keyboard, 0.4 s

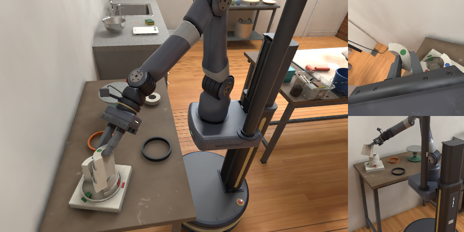R -183 452 373, -43 53 -73, -79 17 59, 23. Base. Camera 700, 2 65 76, 100 -3 0

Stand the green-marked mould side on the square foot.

> a46 r10 s13 i4 q26 j8 x23
